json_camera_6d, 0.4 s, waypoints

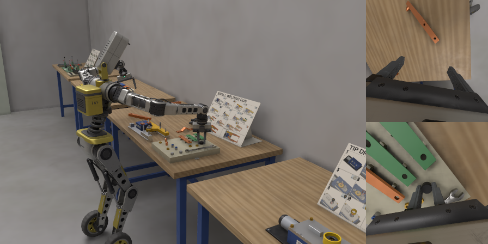R 113 122 2155, 0 95 30, 100 1 -4, 25. L -440 -265 2840, 25 93 27, -97 24 8, 110. Base. Camera 1664, 0 -95 -30
{"right": {"position": [0.113, 0.122, 2.155], "rotation": [0.040, -0.304, 0.952, 0.999, 0.013, -0.038], "gripper": 0.025}, "left": {"position": [-0.440, -0.265, 2.840], "rotation": [-0.004, 0.284, -0.959, -0.967, 0.243, 0.076], "gripper": 0.110}, "base": [0.000, 0.000, 0.000]}

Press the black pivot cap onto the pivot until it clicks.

{"right": {"position": [0.107, 0.101, 2.154], "rotation": [0.040, -0.305, 0.952, 0.999, 0.013, -0.038], "gripper": 0.000}, "left": {"position": [-0.440, -0.265, 2.840], "rotation": [-0.004, 0.284, -0.959, -0.967, 0.243, 0.076], "gripper": 0.110}, "base": [0.000, 0.000, 0.001]}
